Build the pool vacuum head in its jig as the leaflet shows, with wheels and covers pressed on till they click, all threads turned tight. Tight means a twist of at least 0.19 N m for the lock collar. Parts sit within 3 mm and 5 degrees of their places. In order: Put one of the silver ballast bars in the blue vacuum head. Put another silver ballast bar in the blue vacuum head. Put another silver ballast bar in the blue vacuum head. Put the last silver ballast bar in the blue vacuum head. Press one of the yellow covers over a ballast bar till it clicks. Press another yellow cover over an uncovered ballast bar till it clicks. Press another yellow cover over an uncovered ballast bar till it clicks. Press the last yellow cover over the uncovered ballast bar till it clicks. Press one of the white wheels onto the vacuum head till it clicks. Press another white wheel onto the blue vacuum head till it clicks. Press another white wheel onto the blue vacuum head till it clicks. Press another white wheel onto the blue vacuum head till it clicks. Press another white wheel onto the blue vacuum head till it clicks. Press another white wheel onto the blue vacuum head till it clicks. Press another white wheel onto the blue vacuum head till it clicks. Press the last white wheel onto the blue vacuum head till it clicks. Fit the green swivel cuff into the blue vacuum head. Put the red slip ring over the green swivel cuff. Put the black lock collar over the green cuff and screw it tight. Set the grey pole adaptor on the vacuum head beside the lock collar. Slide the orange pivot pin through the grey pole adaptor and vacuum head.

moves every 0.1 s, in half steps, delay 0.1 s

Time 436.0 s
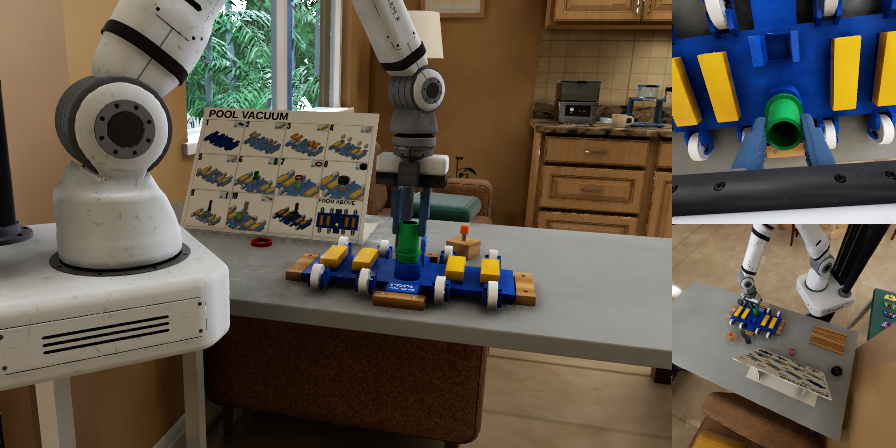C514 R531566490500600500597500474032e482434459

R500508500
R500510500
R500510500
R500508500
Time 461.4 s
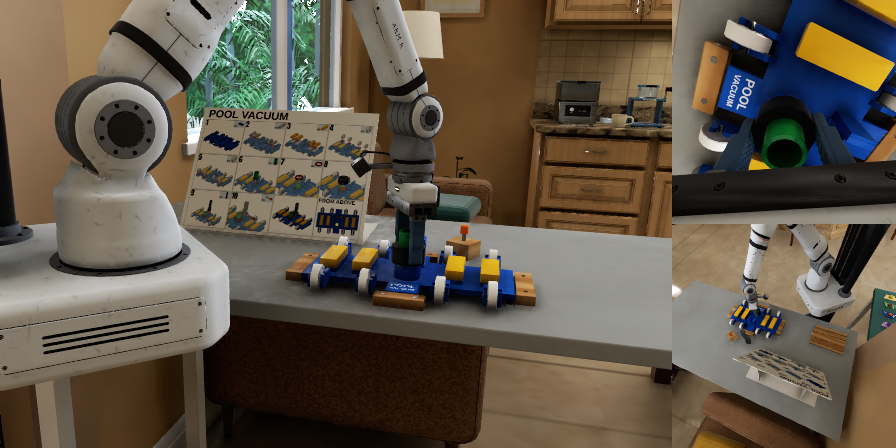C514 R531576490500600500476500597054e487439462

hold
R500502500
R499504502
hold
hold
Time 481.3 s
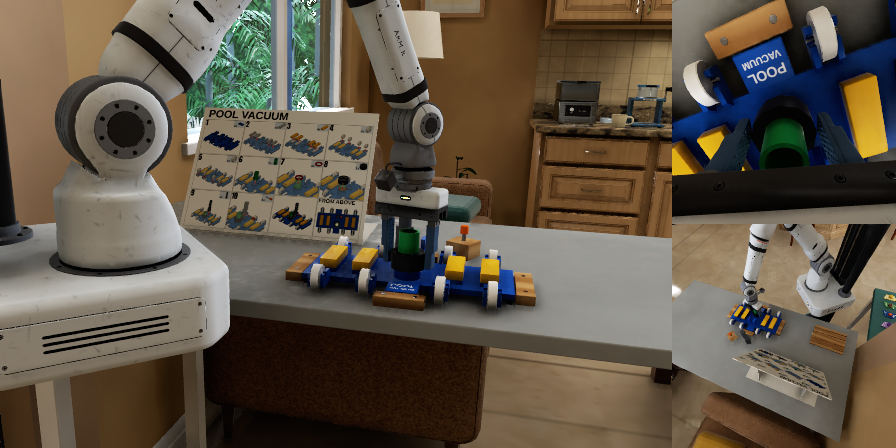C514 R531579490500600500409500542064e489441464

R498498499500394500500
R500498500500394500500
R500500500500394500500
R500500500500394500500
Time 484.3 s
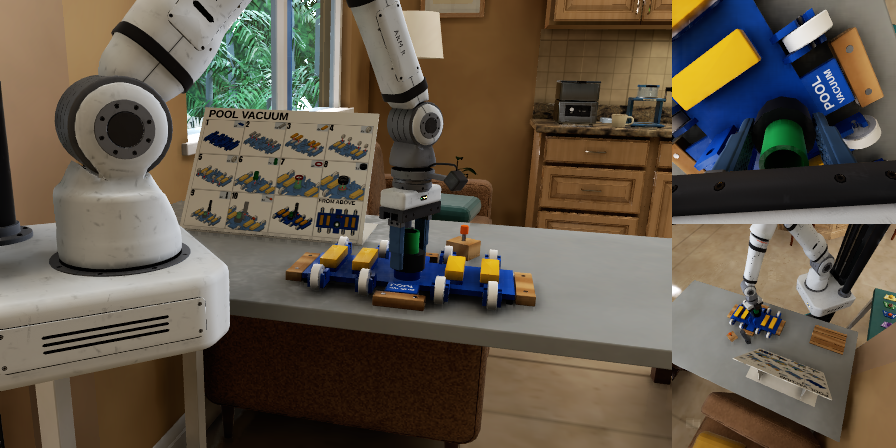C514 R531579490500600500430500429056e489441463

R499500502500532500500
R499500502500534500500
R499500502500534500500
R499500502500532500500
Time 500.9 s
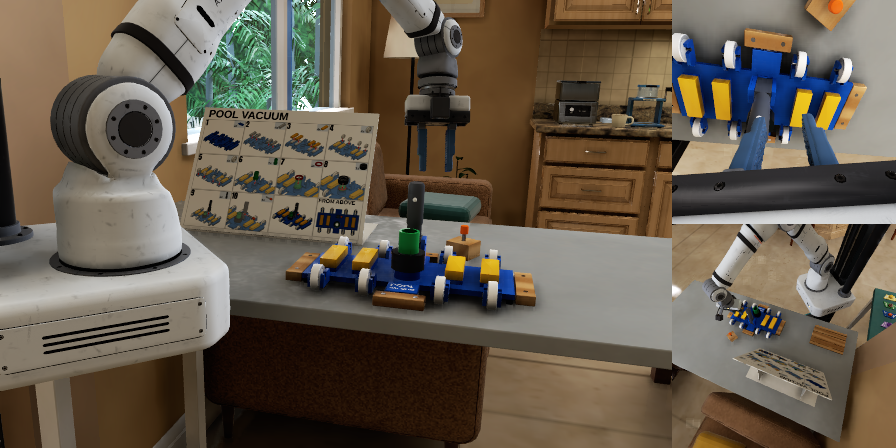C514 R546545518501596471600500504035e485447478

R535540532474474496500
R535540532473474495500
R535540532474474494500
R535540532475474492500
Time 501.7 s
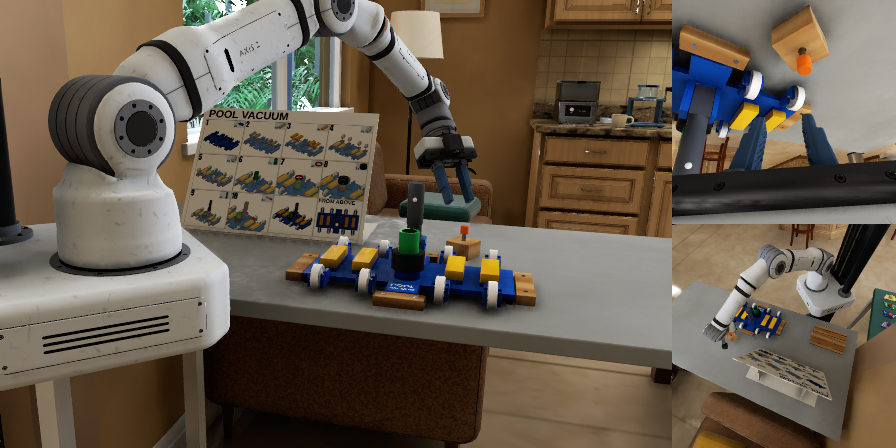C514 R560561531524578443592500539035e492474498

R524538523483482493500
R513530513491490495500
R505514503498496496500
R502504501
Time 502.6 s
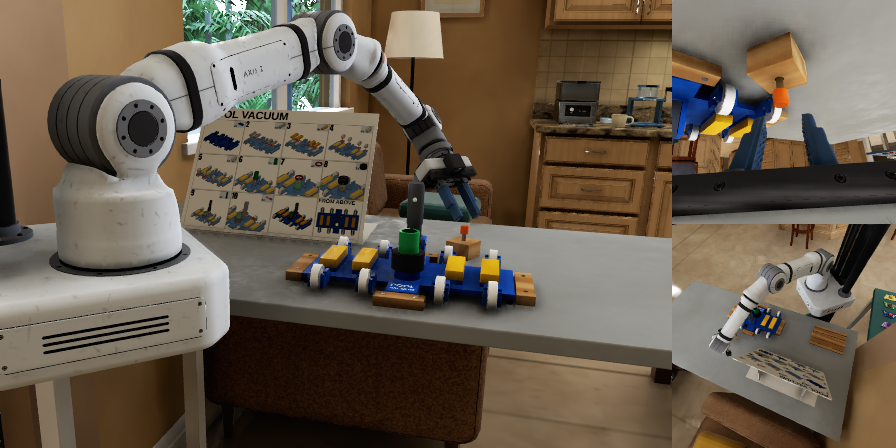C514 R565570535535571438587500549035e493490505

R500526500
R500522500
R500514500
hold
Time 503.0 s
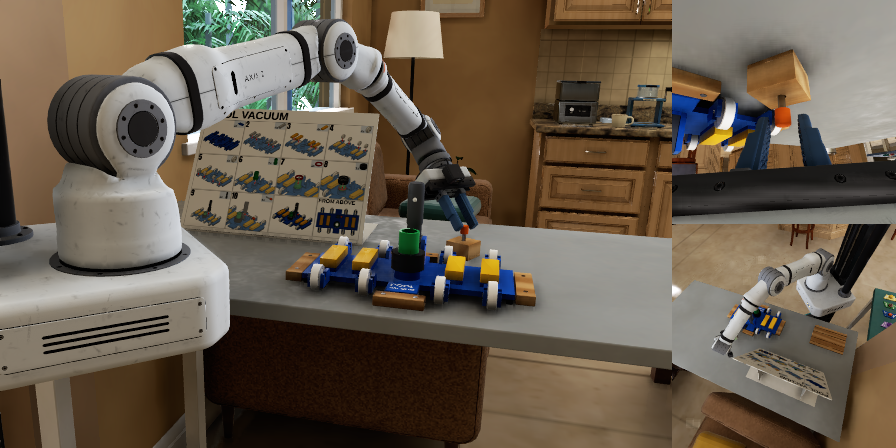C514 R565575535535571438587500549027e493493505

hold
R498500499500500500480
hold
hold
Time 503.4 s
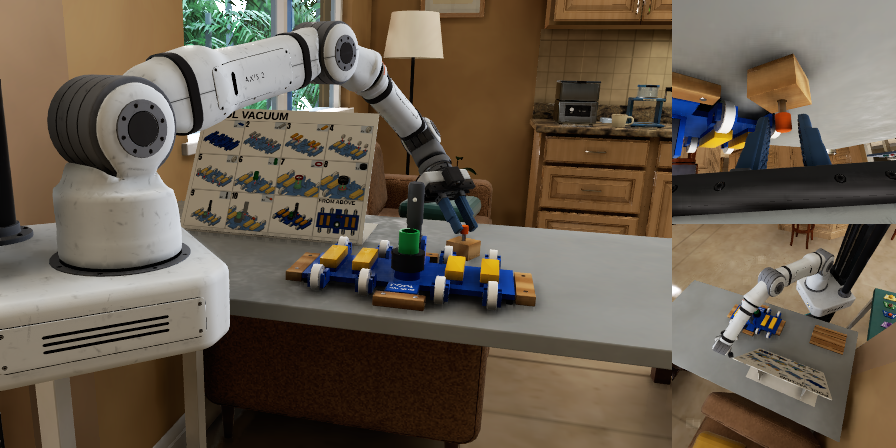C514 R565575535535571438587500549026e493493505

hold
hold
hold
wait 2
R500484500
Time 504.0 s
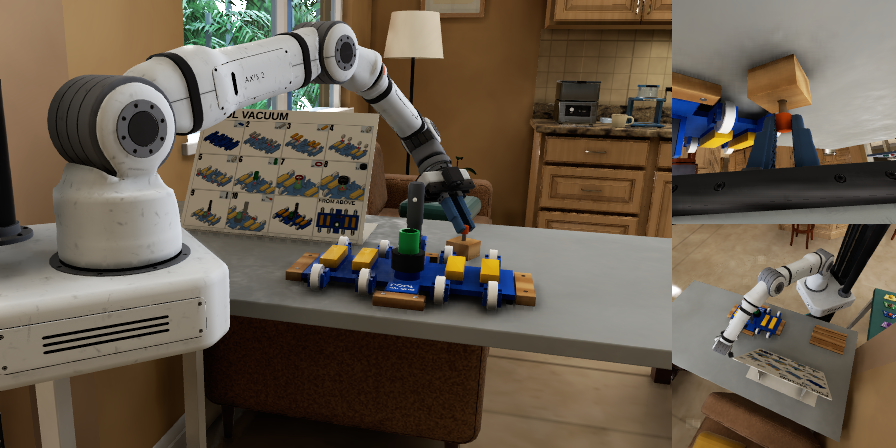C514 R565575535535571438587500549014e493493505

R501468498
R500444496503498502500
R498434492509494505500
R497450485519490511500
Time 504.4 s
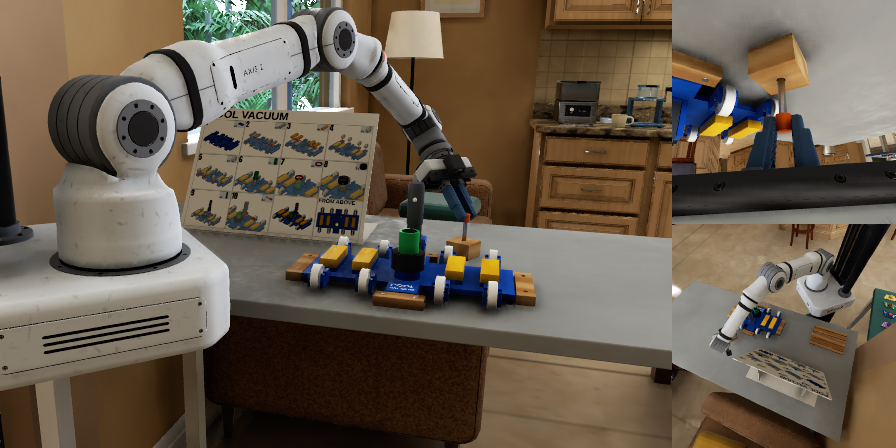C514 R565565535535573441586500551014e492483503

R495482476525486517500
R496498475528482519500
R495502476528482519500
R494500475527482521500
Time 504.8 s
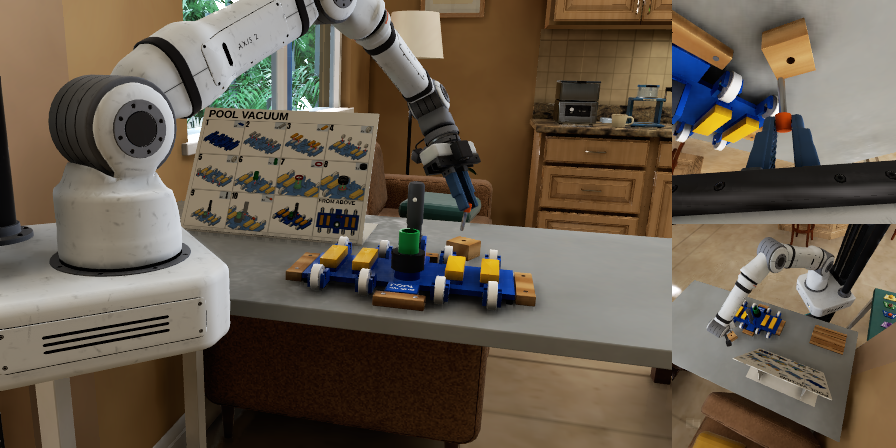C514 R564563530530587460579500561014e492466493

R494502475526482522500
R493504477525482524500
R493504477525484524500
R492502474525484524500
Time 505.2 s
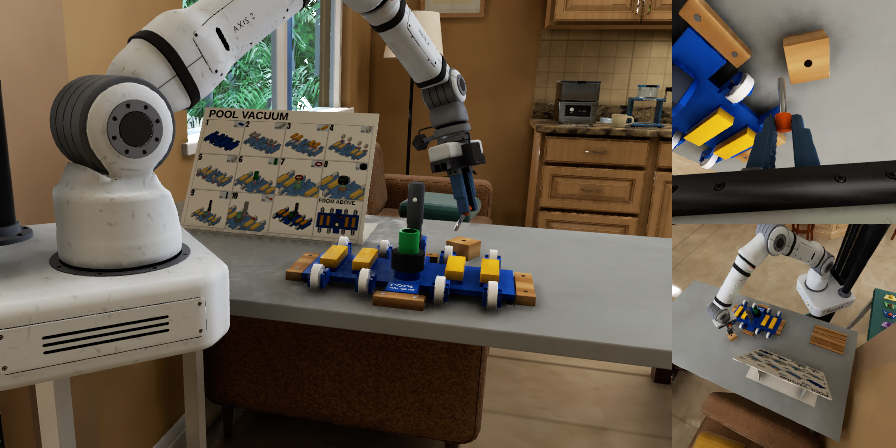C514 R563564525518596481571500571014e493457483

R492502474524482526500
R490502473523482528500
R492502474521482527500
R490502473521482527500
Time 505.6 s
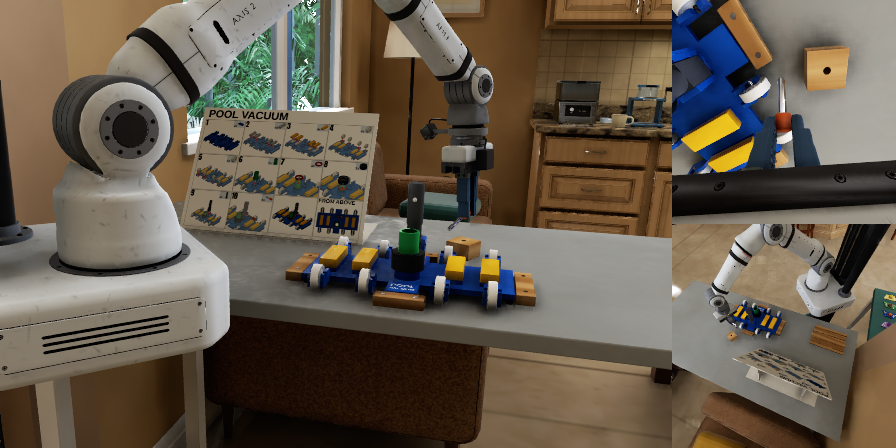C514 R561564519501600499561500579014e497454474

R490504473520482528500
R490504473519482530500
R490506473518482529500
R488506472517482531500
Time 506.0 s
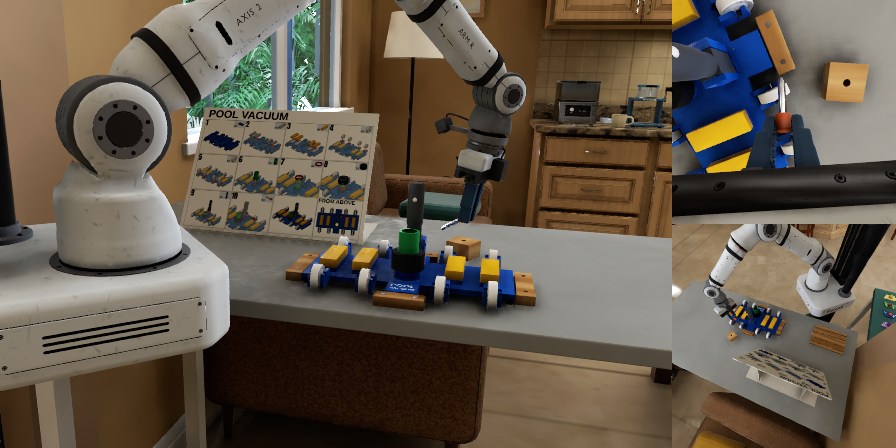C514 R559565513479597512550500587014e503457468

R488506472517482531500
R490508473514482531500
R489510475514482531500
R489514475513484533500
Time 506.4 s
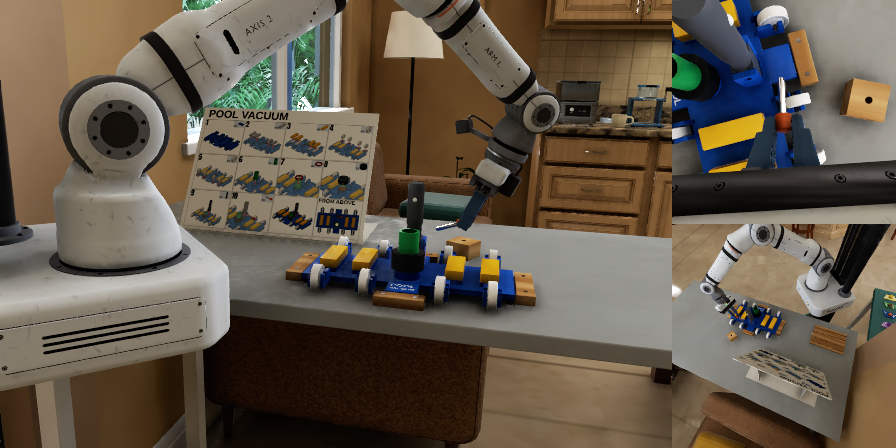C514 R557567508456588518538500593014e511465464

R489516475511484532500
R491524476510482531500
R491530481511484529500
R494530487507490520500
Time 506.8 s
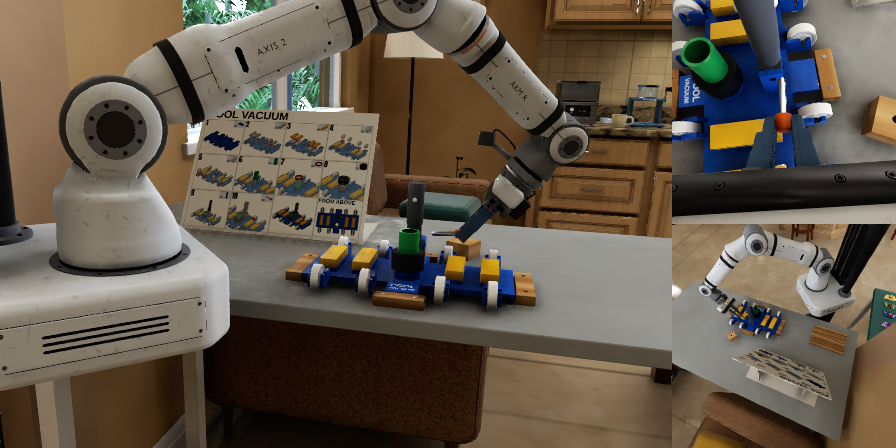C514 R555571503437576518527500596014e518475463

R497526494502496508500
R497514498499498502500
hold
hold
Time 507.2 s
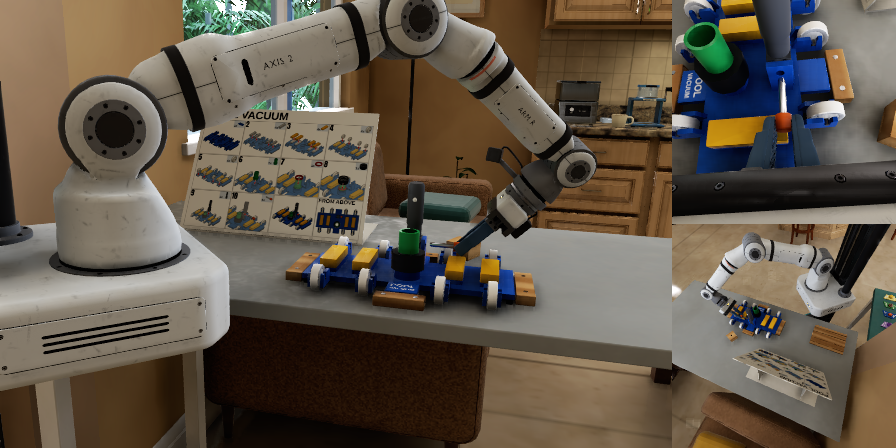C514 R554576502431571517524501597014e522483463

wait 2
R497500501
R493500500
R489498503
R489498503
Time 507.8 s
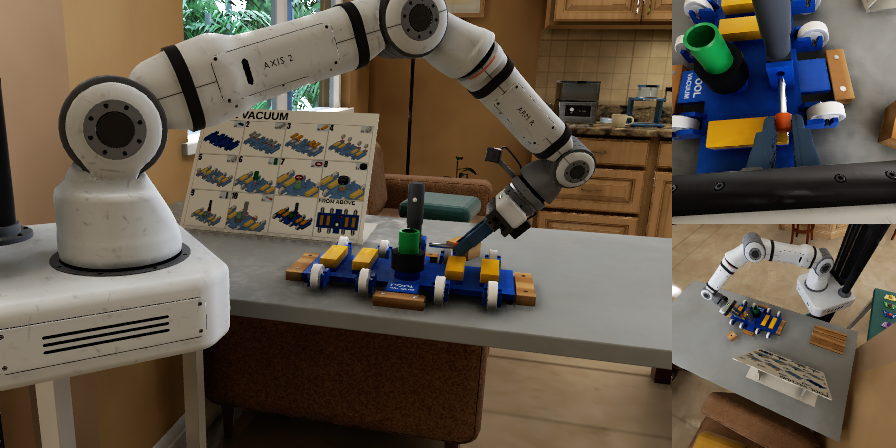C514 R553576502431571517524501597014e521483464

R489500503
R489500503
R489498503
R489498503
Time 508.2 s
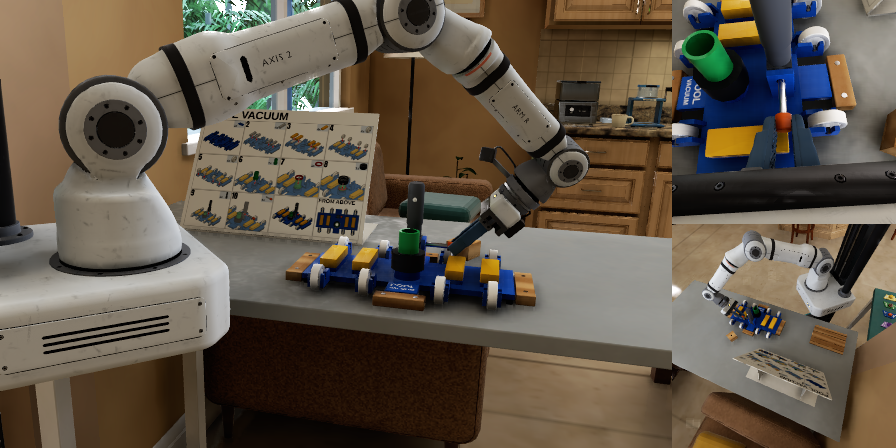C514 R551575503431571516524501597014e520481464

R489500503
R489500503
R489500503
R489498503
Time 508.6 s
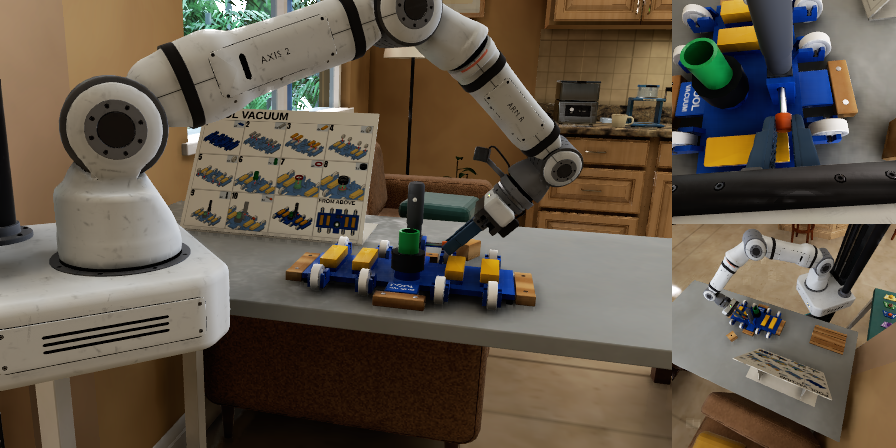C514 R548575503431571516524501597014e519479465

R490500501
R489500503
R489498503
R489498503
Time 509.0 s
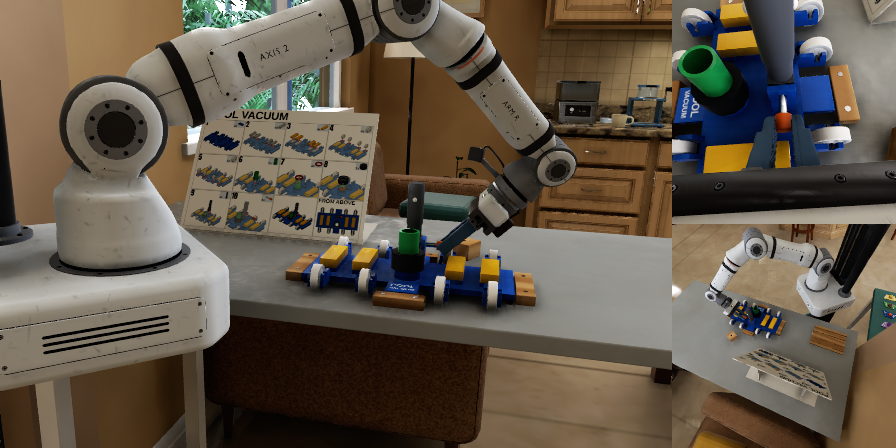C514 R547576504431571517524501597014e519477465

R489500503
R489500503
R489498503
R489498503
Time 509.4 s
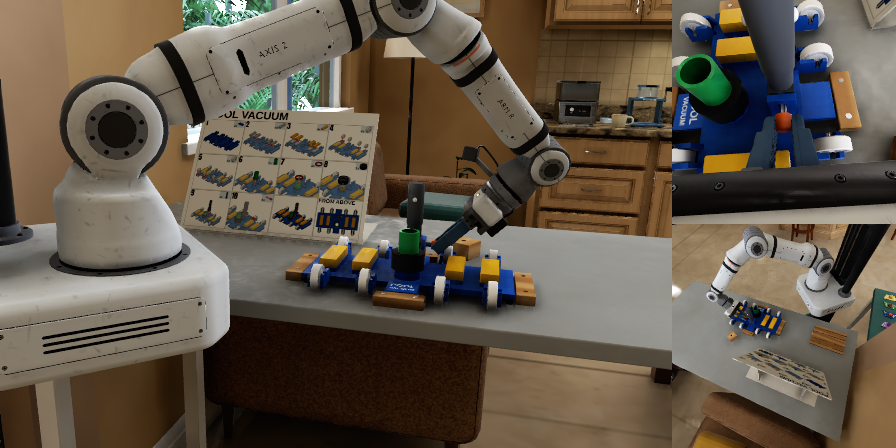C514 R544576505431571517524501597014e518476465

R489500503
R490500501
hold
hold
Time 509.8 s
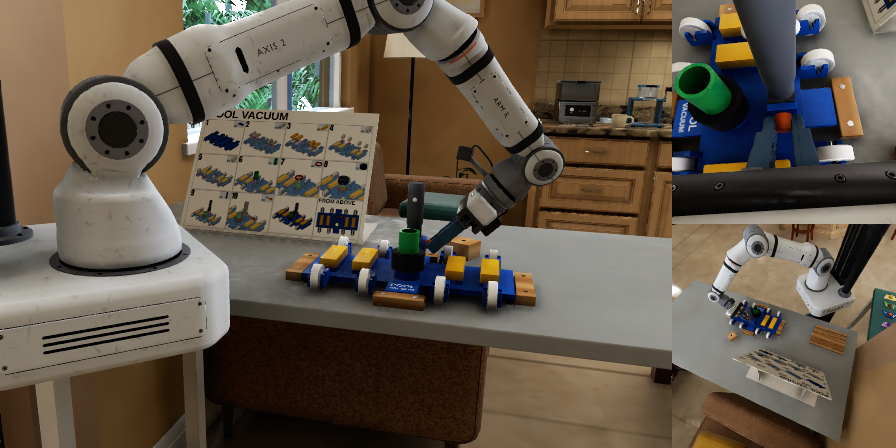C514 R542576505431571516524501597014e517474466

R500498500500500500511
hold
hold
R498500499
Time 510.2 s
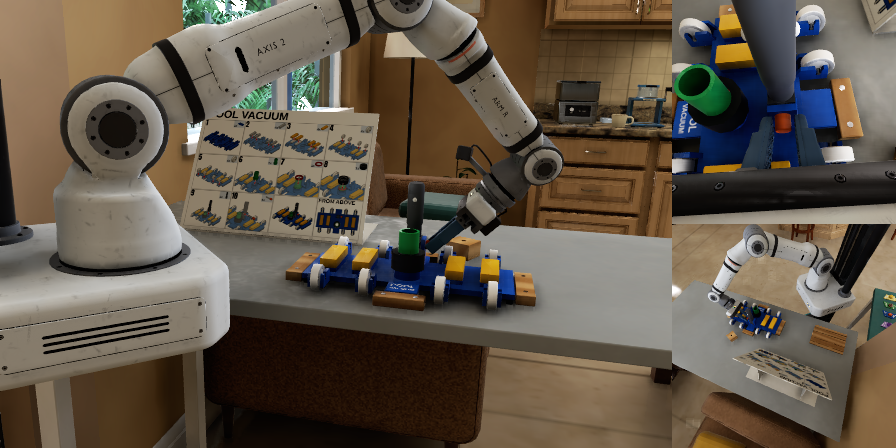C514 R542575505431571516524501597025e517474466

R501498498
R514488496
R526474495501504498506
R537458492498512492500
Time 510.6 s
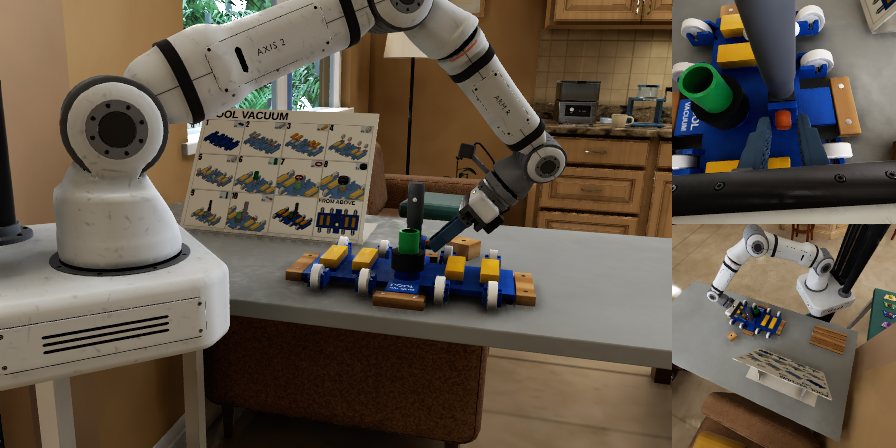C514 R545573504432571517525500597025e517474465

R540446491495520485512
R531446495492526482500
R523454497492528482506
R517460498492528482500
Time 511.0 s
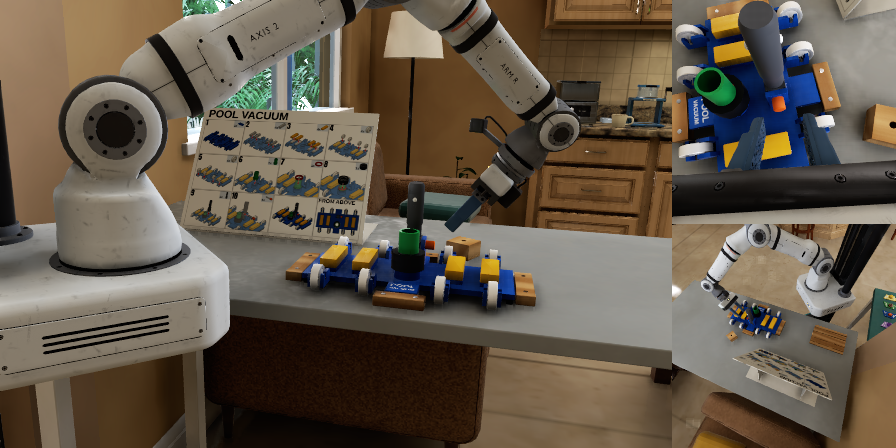C514 R552562503445580525542501591043e512463460

R516462500491528481506
R514460499488528481500
R514460499488528481506
R515460497487528483500
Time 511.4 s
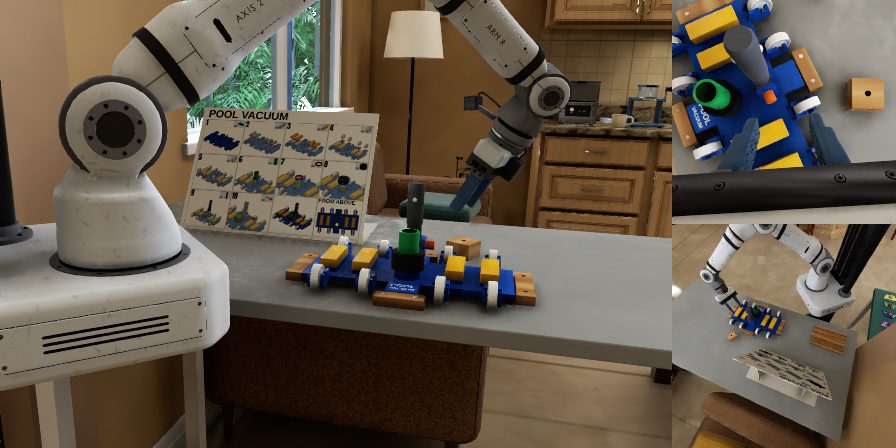C514 R555554503462588528560500580055e505452457

R514460496487530483506
R514460496486530485500
R515460495486528485506
R515462495483528485500
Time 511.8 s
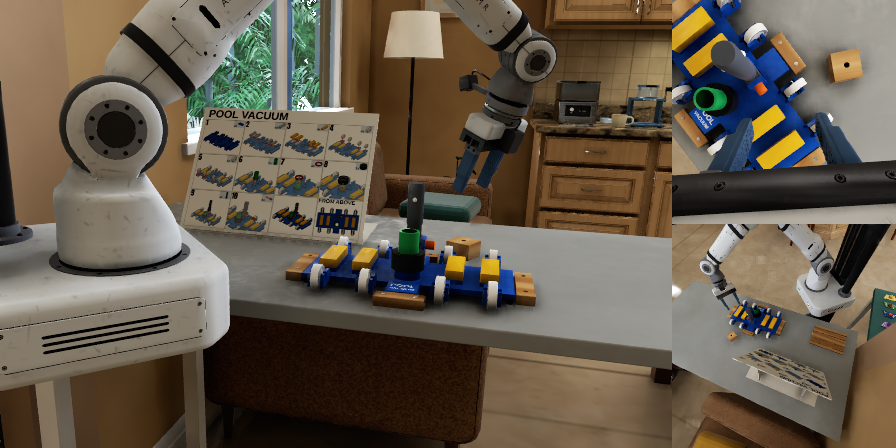C514 R558547503477594525574500567065e498445456

R514462496482526487503
R509468496486522492500
R508478495490516494500
R504490498
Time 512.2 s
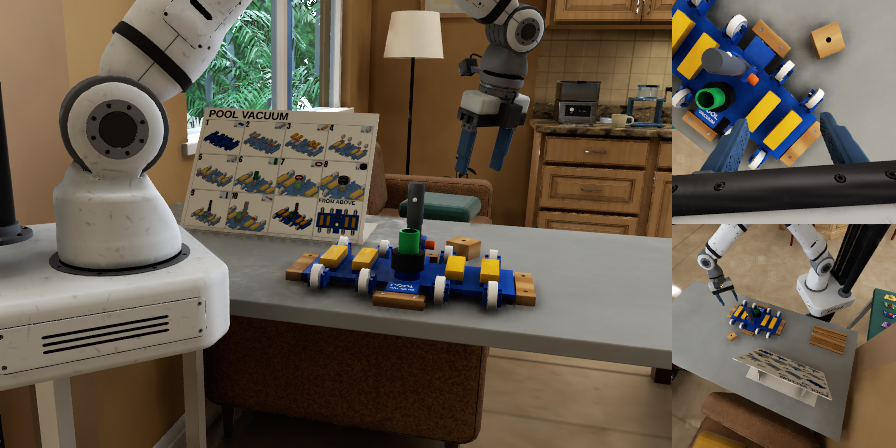C514 R561539501489598517585500552070e492440456

R502496501
hold
hold
hold
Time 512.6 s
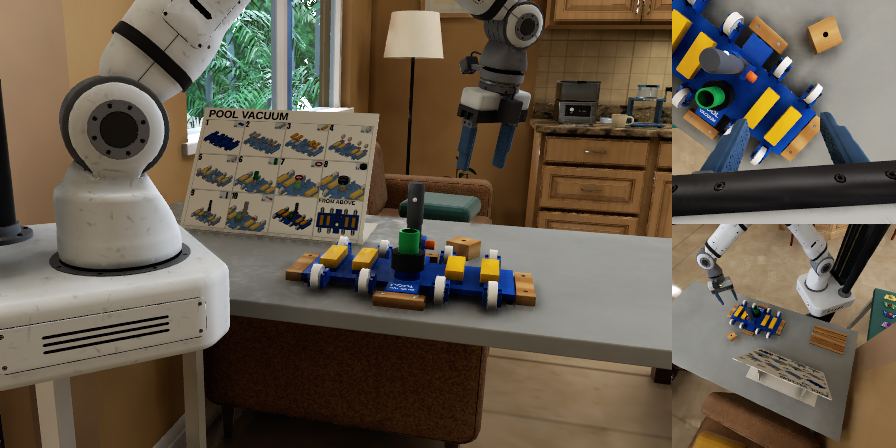C514 R561539501490598517586500552070e492440456

hold
hold
hold
hold
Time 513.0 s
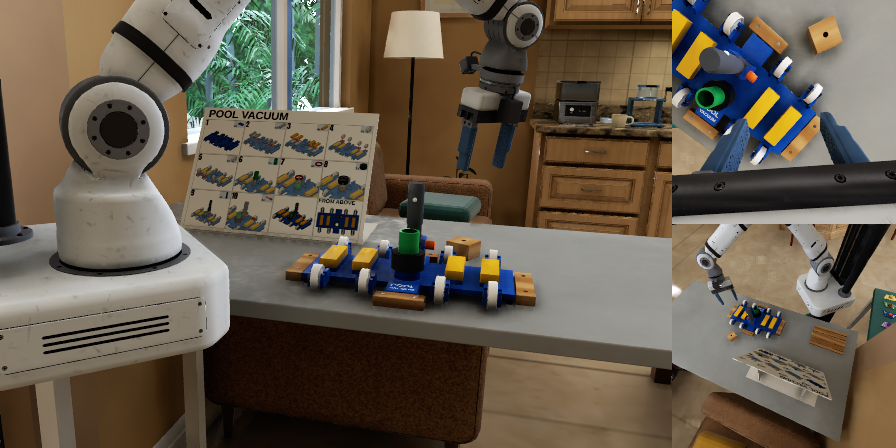C514 R561539501490598517586500552070e492440456

hold
hold
hold
hold
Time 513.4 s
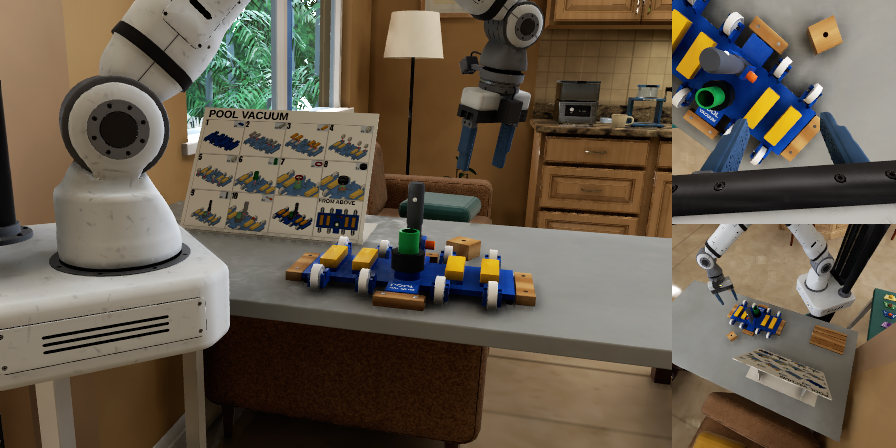C514 R561539502490598517586500552070e492440456

done
